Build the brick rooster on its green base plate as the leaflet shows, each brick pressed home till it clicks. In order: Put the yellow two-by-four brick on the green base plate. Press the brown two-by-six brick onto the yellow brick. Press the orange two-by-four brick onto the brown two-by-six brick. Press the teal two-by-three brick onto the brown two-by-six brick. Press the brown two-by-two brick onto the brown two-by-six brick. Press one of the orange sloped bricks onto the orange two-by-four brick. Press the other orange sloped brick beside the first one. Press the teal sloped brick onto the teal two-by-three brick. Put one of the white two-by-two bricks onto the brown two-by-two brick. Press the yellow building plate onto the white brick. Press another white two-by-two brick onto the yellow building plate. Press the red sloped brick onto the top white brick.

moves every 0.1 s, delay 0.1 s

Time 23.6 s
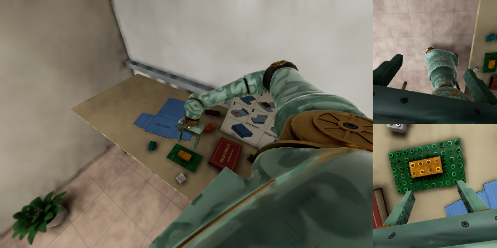C549 R503632335485596476411497546083e575547339 L398539270500600501575499566110e391494197 E459549

R520493557509494497500
R522493556508494497509
R525492555508494497500e500491501
R528491553508495497509
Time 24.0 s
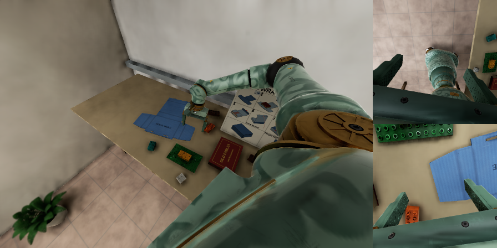C549 R512629360490599486407496538101e576544339 L398539270500600501575499566110e391494197 E459549

R531490551507495496500
R534489549506495496500
R537493546505495497500
R540499543504495497500
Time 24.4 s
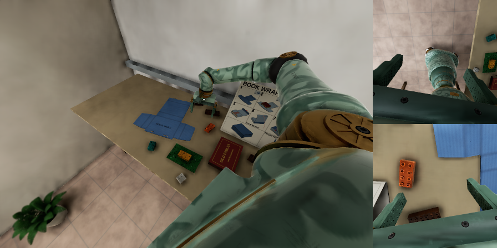C549 R526624381495600495405497530110e577541339 L398539270500600501575499566110e391494197 E459549

R542506541504495497500
R541511537504496497500
R530518525503497498500
R516522513502498498500
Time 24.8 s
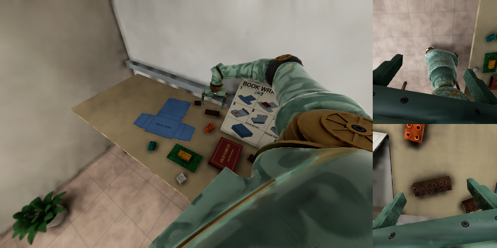C549 R543628398499600499403499524110e575543339 L398539270500600501575499566110e391494197 E459549

R506516505
hold
hold
hold
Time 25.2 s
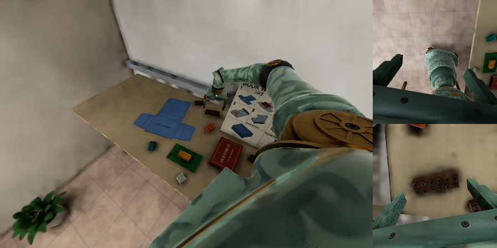C549 R546633400500600500403500523110e572547340 L398539270500600501575499566110e391494197 E459549

R501510501500502500500
R500521503500503500500
R499525503500502500500
R500522501
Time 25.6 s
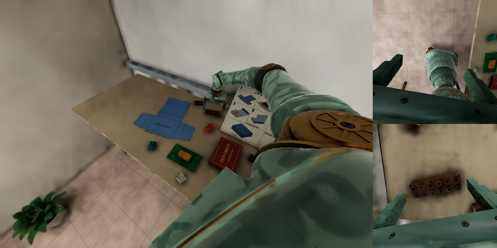C549 R546639401500600500403500525110e569550340 L398539270500600501575499566110e391494197 E459549

R501512500
R500503500
hold
R500499499500500500460
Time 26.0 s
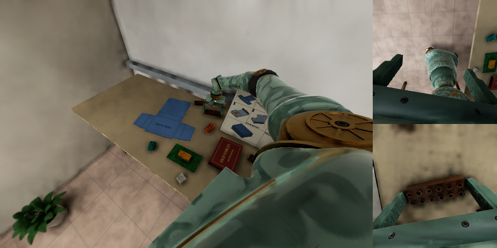C549 R546643401500600500403500525110e565554340 L398539270500600501575499566110e391494197 E459549

R501499500500500500460
R501500500500500500460
R500500499500500500490
R500500499500500500490
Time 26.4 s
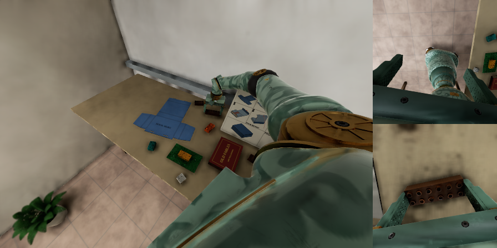C549 R546643401500600500403500525094e565554340 L398539270500600501575499566110e391494197 E459549

R500500500500500500490
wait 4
R498486498
R494474493499501500500
R482477478497503499500
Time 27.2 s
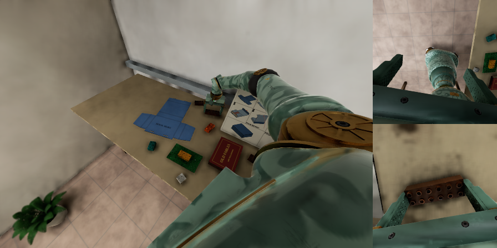C549 R545641401500600500403500525094e567552340 L398539270500600501575499566110e391494197 E459549

R468486462495504497500
R461492455495504496500e500485502
R460494453495504496500e496489502
R462493451495504497500e496493502
